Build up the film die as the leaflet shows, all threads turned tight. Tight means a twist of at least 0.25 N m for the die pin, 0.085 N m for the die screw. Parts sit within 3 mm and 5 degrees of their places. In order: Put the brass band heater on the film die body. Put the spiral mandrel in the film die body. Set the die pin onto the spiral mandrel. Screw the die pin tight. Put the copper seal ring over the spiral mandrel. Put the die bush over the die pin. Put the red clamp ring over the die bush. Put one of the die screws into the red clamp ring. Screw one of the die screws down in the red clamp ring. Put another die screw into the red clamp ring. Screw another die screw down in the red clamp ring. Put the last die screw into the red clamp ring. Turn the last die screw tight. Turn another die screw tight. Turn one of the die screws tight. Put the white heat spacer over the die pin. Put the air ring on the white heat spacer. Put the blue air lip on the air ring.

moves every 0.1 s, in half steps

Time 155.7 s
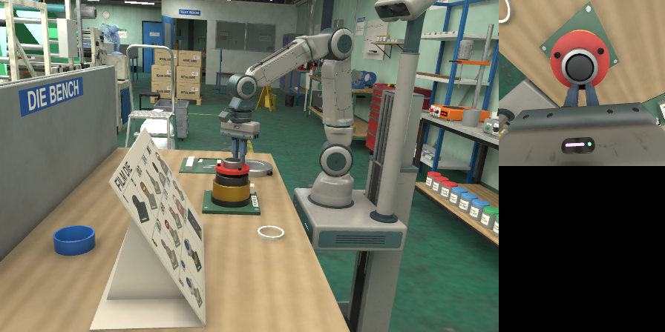C516 R496586557500600501410500544014e569492594

R521500519
R504500521
R485500519
R476500502
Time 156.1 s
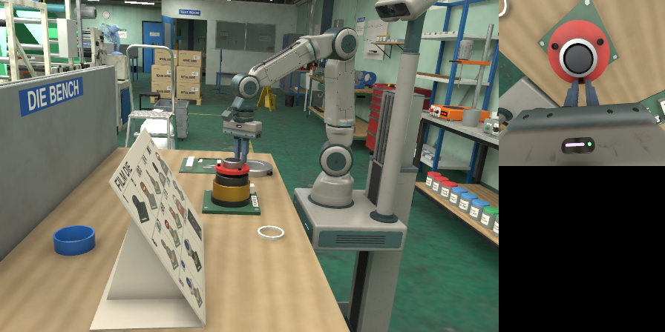C516 R497586561500600500410499544015e571492594

R478500486
R489500484
R502500497
R508500506
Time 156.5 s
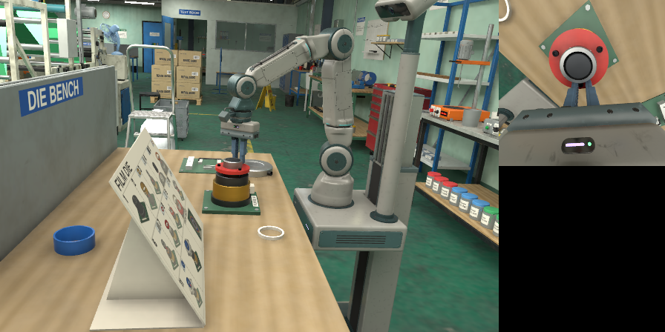C516 R496586559500600500410500544013e569492594

R505500504
R501500498
hold
hold
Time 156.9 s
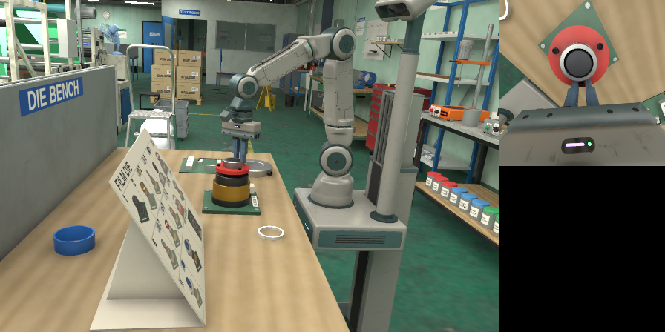C516 R497586559500600501410500545013e569492594

hold
R499498502500472500500
R498496503500444500500
R498496503500432500500
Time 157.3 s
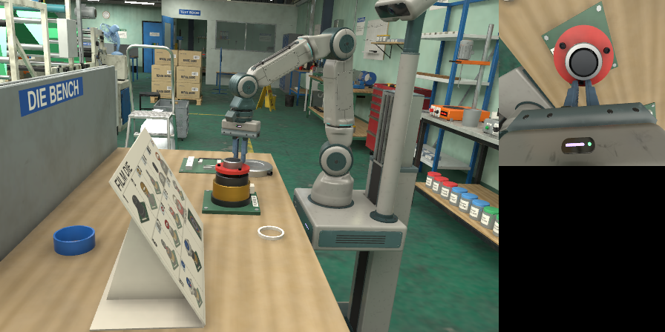C516 R496585560500600501402500521013e570492594

R499498502500434500500
R497500500500446500500
R497500500500460500487
R499500502500478500500
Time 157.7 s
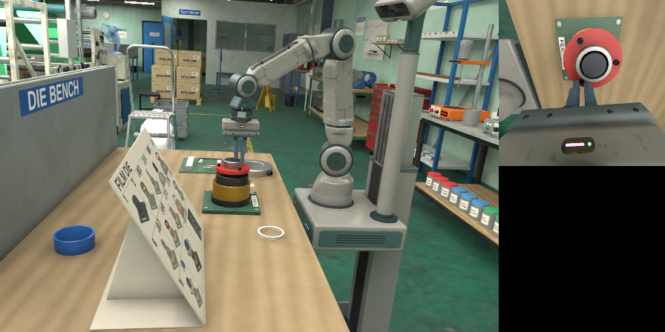C516 R496585560500600501401500485008e569492594

R500500500
hold
R500500500500506500500
R502500501500540500500
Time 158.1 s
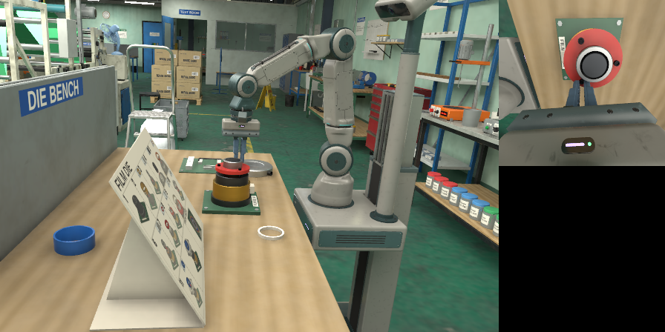C516 R496585560500600501401500488008e569492594

R503500500500576500500
R504500498500596500500
R504500498500594500500
R501500498500562500500
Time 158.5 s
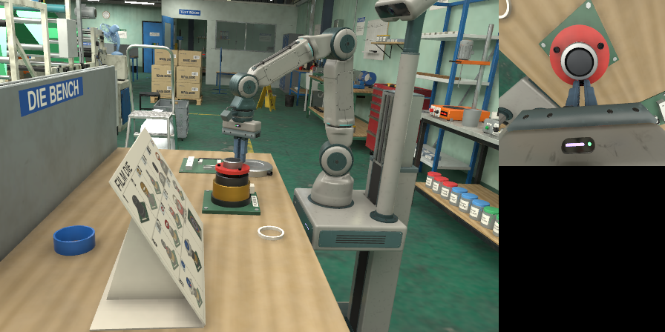C516 R497585559500600501413499549009e570492594

R500500500500526500500
hold
hold
R500500500500528500500
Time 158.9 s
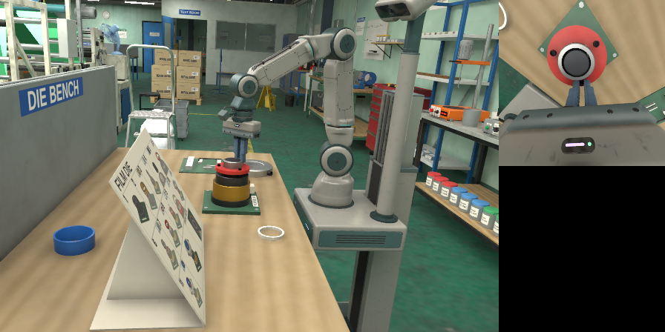C516 R497585559500600501416500555009e570492594

R503500500500558500500
R501500498500572500500
R501500498500568500500
R501500498500544500500
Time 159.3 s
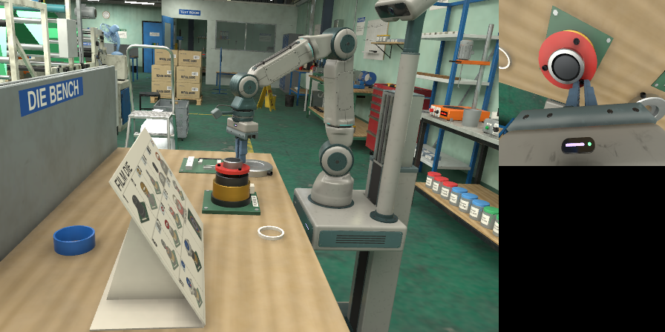C516 R497585559500600501450500587008e570492594

hold
R500500500
hold
R500500500500500500510
R500500500500500500505
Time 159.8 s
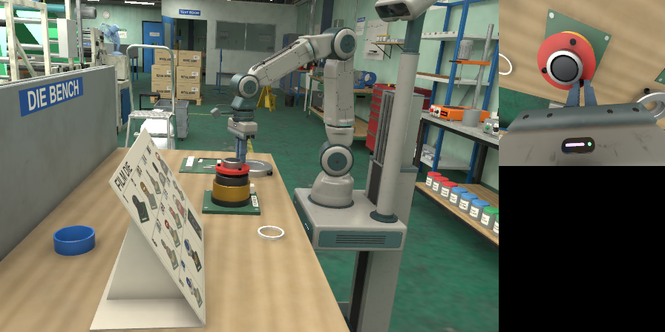C516 R497585559500600500453500588015e570492594

hold
hold
R500500500500492500500
R499500502500458500500
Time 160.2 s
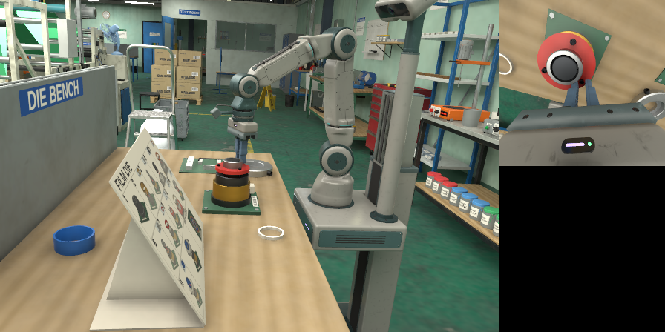C516 R497585559500600500452500588013e570492594

R498500503500420500500
R496500505500400500500
R495500504500396500500
R496500502500396500500
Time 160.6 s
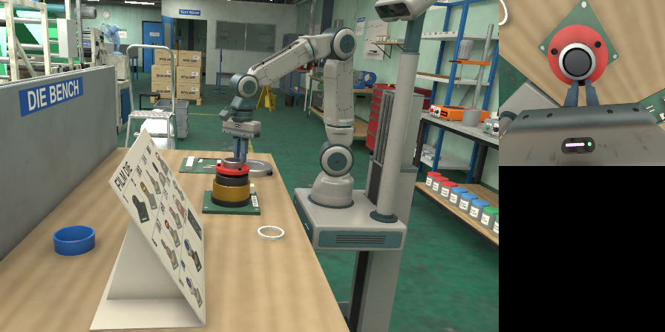C516 R497585560500600501409500541013e570492594

R496500502500400500500
R497500500500424500500
R497500500500452500487
R498500499500478500500
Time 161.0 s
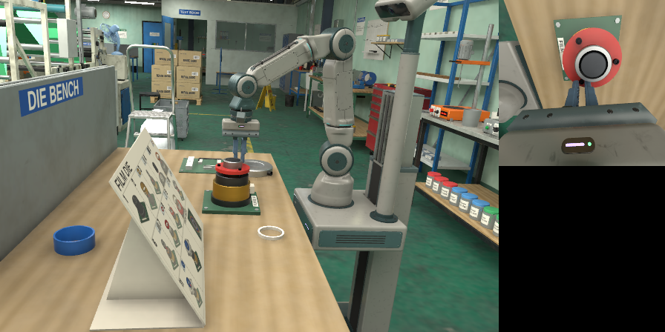C516 R496585560500600501401500487009e569492594

hold
hold
R500498500499508502500
R502498501499546502500
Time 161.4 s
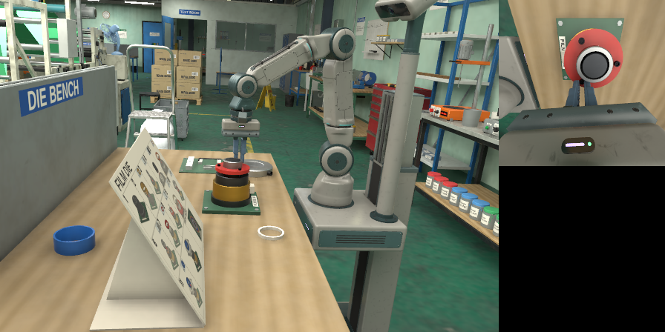C516 R496585560500600500401500486009e569492594

R503498500500588500500
R504500498500610500500
R504500498500614500500
R504500498500616500500
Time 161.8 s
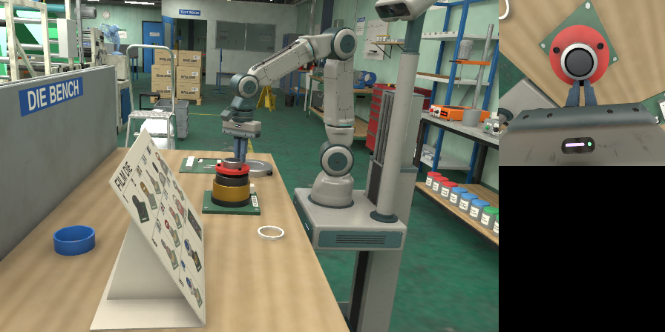C516 R497585559499600500415499553009e570492594

R504500498500610500500
R502500497500570500500
R501500498500528500500
hold
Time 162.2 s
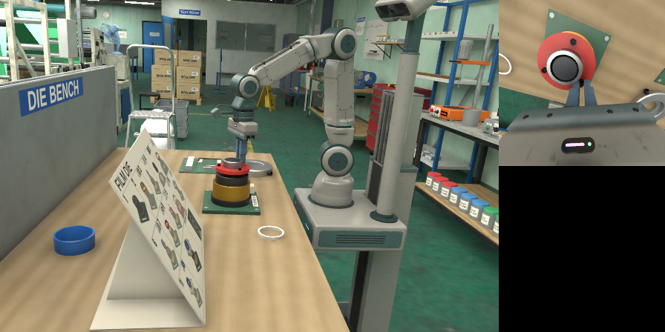C516 R497585559500600501453499588008e570492594

hold
R500500500500498500510
R500500500500500500506
hold
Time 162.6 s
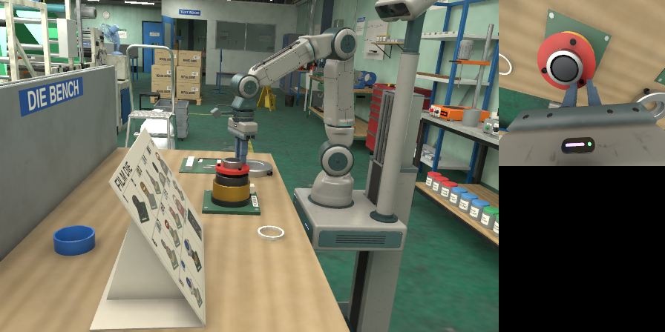C516 R497585559500600501453499588014e570492594

hold
R500496500
R500478500
R498458499500500500504
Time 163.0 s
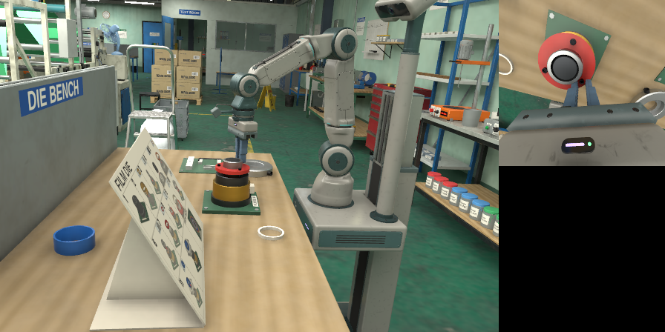C516 R497584559500600501453499588014e571492594

R489448494500502500500
R475452486500504500500
R448472469500510500500
R428496456500514500500e407514509
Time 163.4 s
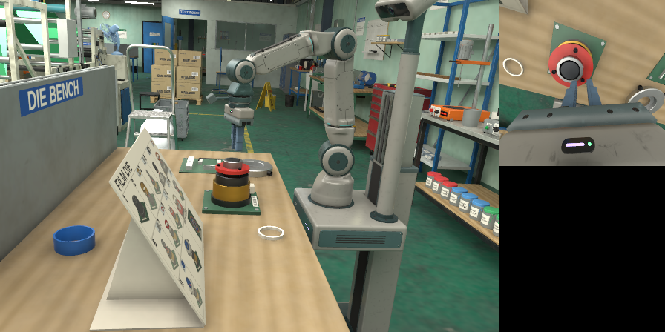C516 R492574556499600501457499590018e568493594

R427528454498514499500e397522509
R441546465498512499500e412524505
R469550478499508502500e444516500
R488542493
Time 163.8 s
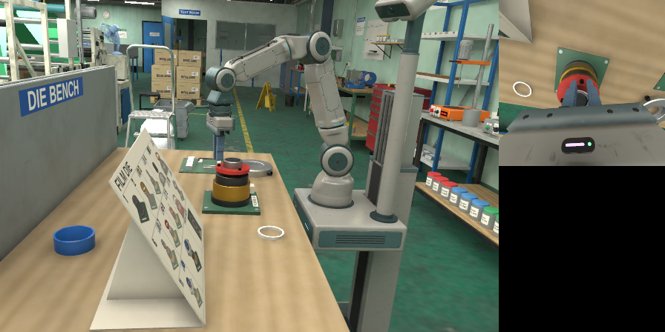C516 R480582548501600500464500593018e550497595

R500524500
hold
hold
hold
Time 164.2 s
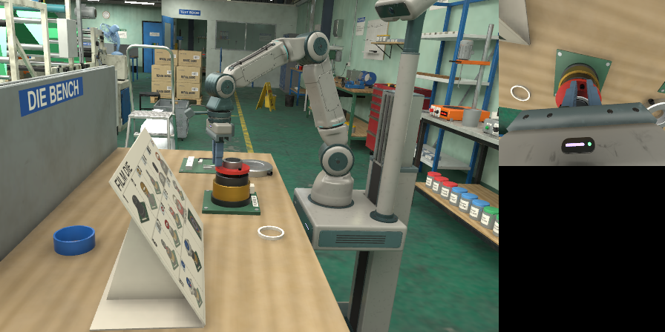C516 R480585548500600500465500594018e549497595

R500500500500478500495
R501502498501456498500
R501502498501454498500
R500500500500464500487
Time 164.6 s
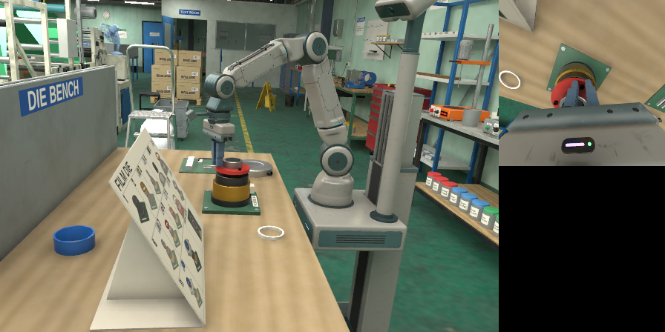C516 R480586548500600501442500581008e548497595

R500498500500480500500
R500498500500492500500
hold
R500498500499506502500
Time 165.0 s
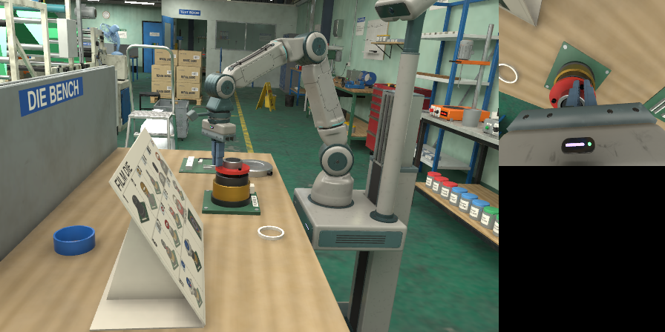C516 R480586548500600501437500578008e548497595

R499498502500540500500
R499498504500576500500
R499498504500596500500
R499498504500594500500
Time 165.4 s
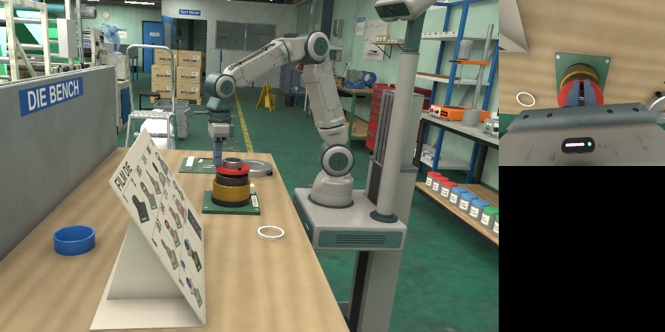C516 R480586548500600500485500599008e549497594

R499500504500562500500
R499500502500526500500
hold
hold
